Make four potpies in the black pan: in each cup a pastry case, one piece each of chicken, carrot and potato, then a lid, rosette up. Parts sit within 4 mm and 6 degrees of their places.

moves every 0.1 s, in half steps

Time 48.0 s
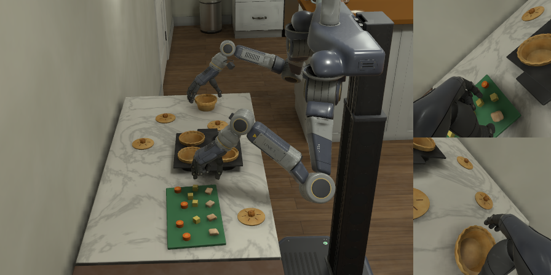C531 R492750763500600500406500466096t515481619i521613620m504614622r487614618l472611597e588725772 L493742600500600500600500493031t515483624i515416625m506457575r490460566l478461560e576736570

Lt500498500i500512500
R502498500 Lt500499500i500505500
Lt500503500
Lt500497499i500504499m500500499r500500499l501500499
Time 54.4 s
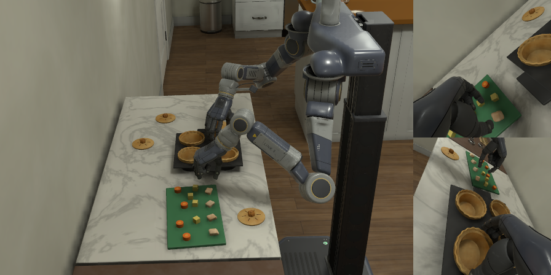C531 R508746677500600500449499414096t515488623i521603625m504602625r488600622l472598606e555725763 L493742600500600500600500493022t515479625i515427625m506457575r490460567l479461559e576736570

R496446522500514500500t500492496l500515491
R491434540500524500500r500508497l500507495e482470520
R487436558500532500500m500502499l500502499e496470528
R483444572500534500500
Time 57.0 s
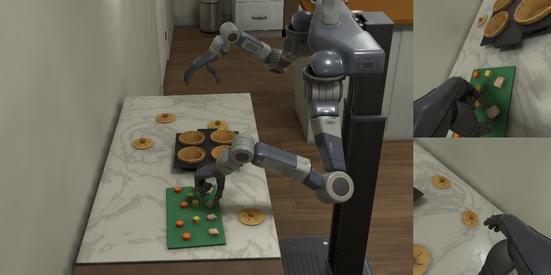C531 R490723744500600501400500501096t515483620i521611621m504612622r488612618l472609599e571716778 L494750582489598487577500436022t515479625i515427625m506457575r490460567l479461559e587732564

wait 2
Rm500499500l500501499
Rt500501501i498498501m500484501r500492502l500499501
Rt500503502i496496502m500453490r500460499l502479508
Rt501506503i495495502m501439467r501433474l505446502
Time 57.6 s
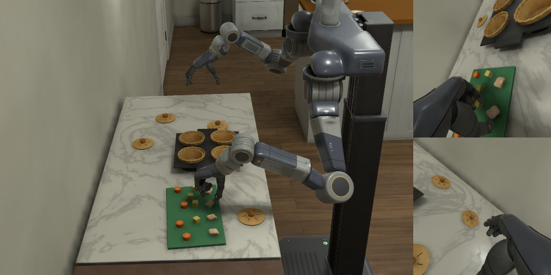C531 R490723744500600501400500501095t515484621i518609622m504578618r488585620l473596605e571716778 L494750582489598487577500436022t515479625i515427625m506457575r490460567l479461559e587732564

Ri496496502m502452454r502442453l507433474
Rt500503501m502478464r501470452l505454456
Rr501493474l502484461
Rt500499500m501499494r501499491l501499484
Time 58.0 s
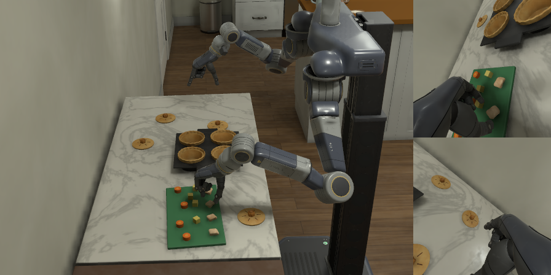C531 R490723744500600501400500501071t515488623i515604624m506544576r490540569l478539564e571716778 L494750582489598487577500436022t515479625i515427625m506457575r490460567l479461559e587732564

Rm500500498r501501497
Rr500500498l501500498
Rr500500498l500501497
hold
hold
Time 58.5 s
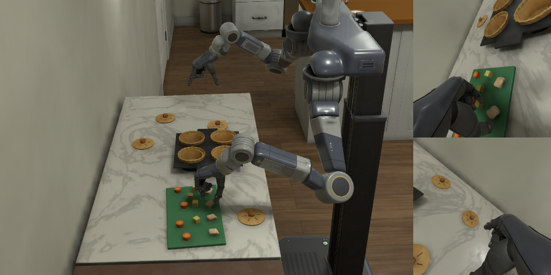C531 R490723744500600501400500501072t515487623i515604624m506544574r490540566l479539560e571716778 L494750582489598487577500436022t515479625i515427625m506457575r490460567l479461559e587732564

Rt500508501i500492501l500500499 L502512502
Rt500512501i500488501 L504524502
Rt500513501i500488500 L504526500
Rt500513500i500494499 L502522500
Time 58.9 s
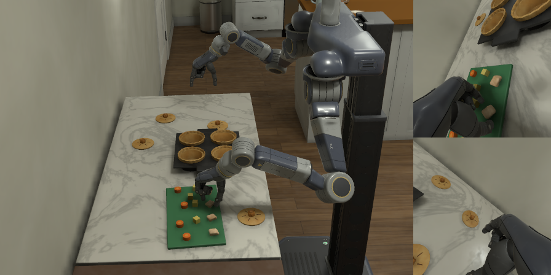C531 R490723744500600501400500501054t515499624i515591626m506544574r490540566l479539559e571716778 L494754582489598487577500436022t515479625i515427625m506457575r490460567l479461559e588734567

Rt500513500i500492499 L502512500
Rt500513500i500488500
Rt500512500i500488500 L500502498
Rt500511500i500488500 Lt500501499
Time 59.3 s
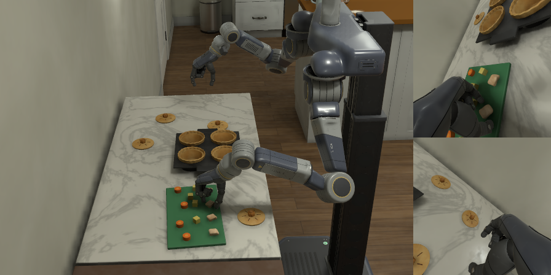C531 R490723744500600501400500501033t515514624i515580625m506544574r490540566l479539559e571716778 L494755583489598486577500436022t515479625i515427625m506457575r490460567l479461559e588735568

Rt500503500i500497500m500500499r500500499
Rt500499500i500498500m500500499r500501500
R502498498t500502500i500498500m500500501
Rt500501500m500500501 Li501499500
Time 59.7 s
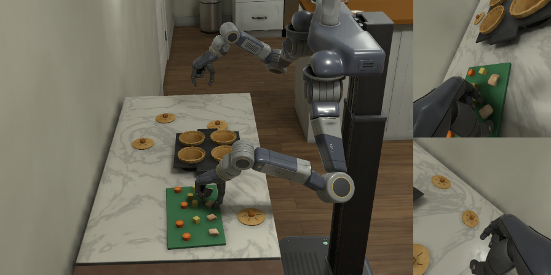C531 R490723744500600501400500501027t515518624i515575625m506544574r490541566l479539559e571716778 L494755583489598487576500436022t515480624i515428625m506457575r490460567l479461559e588735568

R500498498t500506499i500493499m500500498r500500498l500500499
Rt500501500i500499500m500500499r500499500l500499500 Li501500500r500500499
Rt500505499i500495499m500500499r500500499l500500499 Lt500496500i500505500m500500499r500500498l500500499
Rt500500501i500502500m500500502r500500501l501500501 Lt501492499i501508499m500500497r500500497l500500497
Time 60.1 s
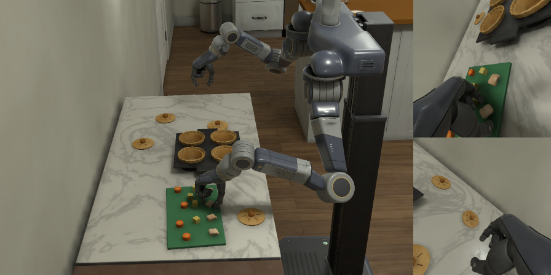C531 R489723744500600501400500501021t515522624i515571625m506543573r490540565l478539559e571716778 L494755582488598487577500436022t515479624i515428625m506457574r490460566l479461559e588735568

Lr500500497
Rm500500501 Lt500494499i500507499m500500497r500500497l501500497
L502498498m500500497r500500497
Lt500497500i500503500m500500497r500500497l501499498
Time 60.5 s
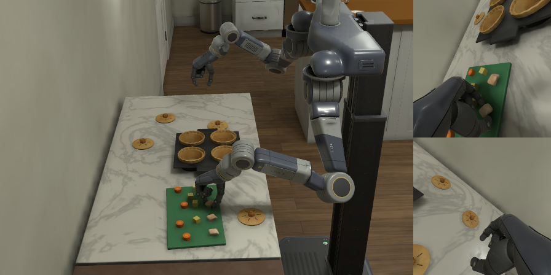C531 R489723744500600501400500501021t515521625i516572625m506543574r490540566l479539560e571716778 L494755582489598487577500436010t515471623i516435624m506457570r490460562l479461556e588735568

Li500503500m500500497r500500497l500500498
Lt500497500m500500497l500500498
Lt500496500i500504500m500500497r500499498l500499498
Li500504499
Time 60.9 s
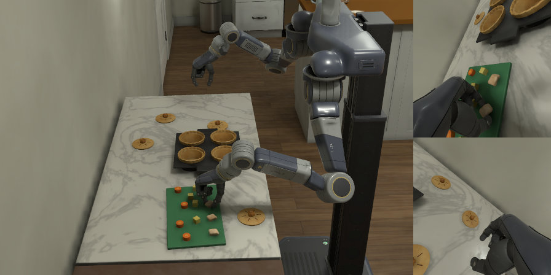C531 R489723744500600501400500501021t515521625i516572625m506543574r490540566l479539560e571716778 L494755582489598487577500436009t515471623i516436625m506457566r490460559l479460553e588735568

L502492504500498500500t500495499i500505499m500499498l500499499
L504476510t500495499i501506499r500499499l500499499
L500464532500494500500
L495460562500488500500t500495499r499499499e470494490
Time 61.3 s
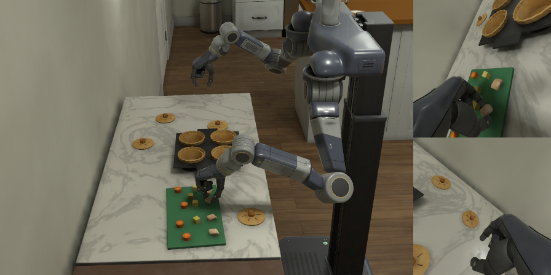C531 R489723744500600501400500501021t515521625i516572625m506543574r490540566l479539560e571716778 L494751586489598486578500438008t515470624i516437625m506456564r490459558l479459552e587734567

L489462586500482500500e454496495
L485468600500480500500t500497500i500503499m500500501r500500501l500500501e438498503
L484476606500478500500m500500502l500501502e426498511
L484480606502476500500m500500503r500500502e414496517
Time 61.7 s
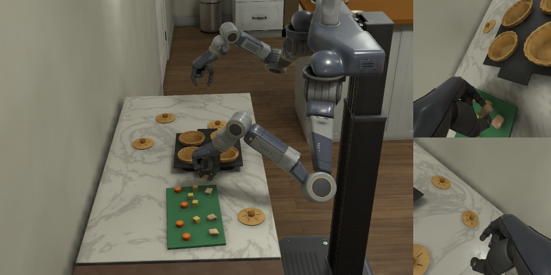C531 R489723744500600501400500501021t515521625i516572625m506543574r490540566l479539560e571716778 L491744607492598484586499450008t515470624i516437625m506456565r490458558l478459553e574733567

L484482606502476500500l501501502e404492525
L482486606500474502500e396488535
L480490608500474502500e395482548
L482492610502474500500e397478561
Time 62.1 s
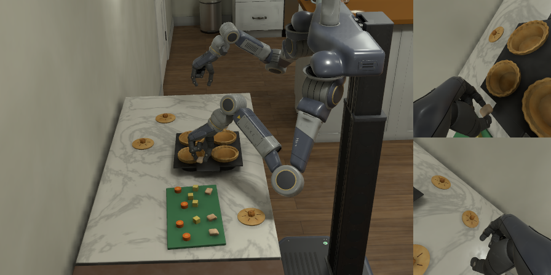C531 R489723744500600501400500501021t515521625i516572625m506543574r490540566l479539560e571716778 L486741630494598483595500467008t515470624i515437625m506456567r490458560l479460554e551731574

L482494610502476500500e403476575
L482498608500476500500e413474585
L482502608500476502500e425472591
L482508606500478502500e441472595
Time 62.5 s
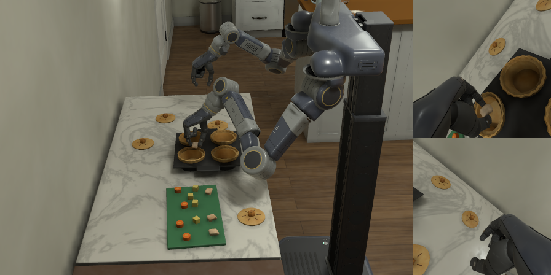C531 R489723744500600501400500501021t515521625i516572625m506543574r490540566l479539560e571716778 L482741654498598482599500486008t515470624i515437625m506456567r490458560l479460554e532725593

L483514598502482500500e457476589
L487518582502486500500e473482576
L491526558502490502500t501495499i501505499e489492554
L496538530500492502500i501506499e500504526
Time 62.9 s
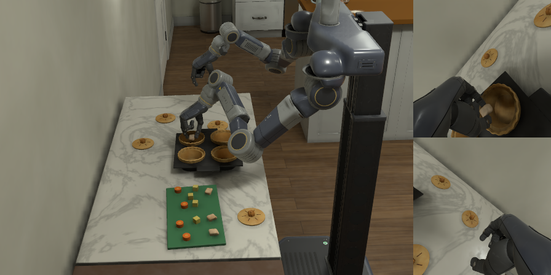C531 R489723744500600501400500501021t515521625i516572625m506543574r490540566l479539560e571716778 L478745673500598482600499498008t515470624i516437625m506456567r490458560l479460554e525721610

L500540508t501494499m500500499r500500499l500499499
L500534496
L502524494502500500500i500507498
Lm500500499r500500499l500500499
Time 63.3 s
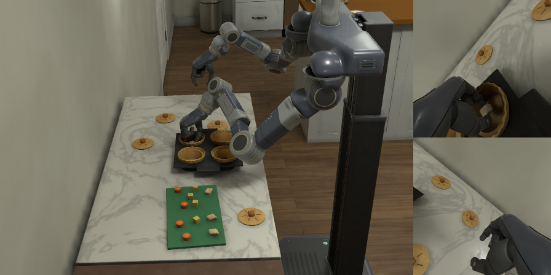C531 R489723744500600501400500501021t515521625i516572625m506543574r490540566l479539560e571716778 L478753674500598483600500500007t515469624i516437625m506456566r490458559l478459554e527723610

hold
hold
hold
hold
L502500496
